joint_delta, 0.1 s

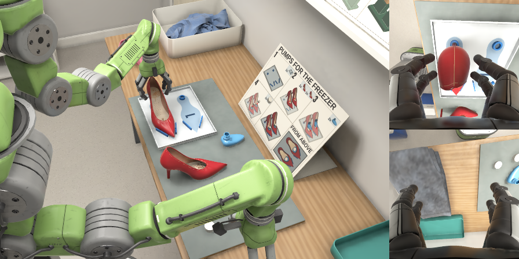R joints 8 -19 84 52 111 158 13, 480 -253 255, 0 0 -100, 0 100 0, 126, tips 18 -74 147, 18 74 147, -18 74 147, -18 -74 147. L joints 46 0 47 53 137 126 -85, 398 513 107, 0 -4 -100, 100 10 0, 68, tips 19 42 147, 18 -42 147, -18 -42 146, -18 42 146. Torso joints 816. Base. Camera 262 -594 1041, 18 67 -72, 97 -26 0

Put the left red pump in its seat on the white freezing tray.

L500495514501489517490499t500500500i500500500m500500500r500500500 B500500500
